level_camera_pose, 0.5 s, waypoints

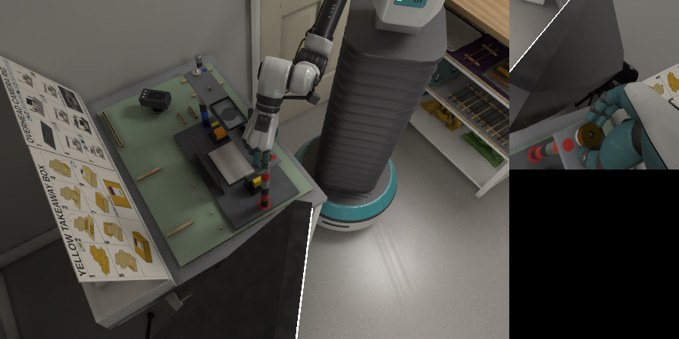R 21 842 559, 0 100 1, -32 0 -95, 33, tips 14 23 124, 24 70 125, 7 71 125, -9 41 60, -21 39 55. Base. Camera 1948, -1 85 53, 100 1 0
R505711390500600501468500405033t500500500i500500500m500500500r500500500l500500500 B500500500

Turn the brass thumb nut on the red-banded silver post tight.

R506710390501600500568500427027t500504500i500497500m500496500r499500506l500500505
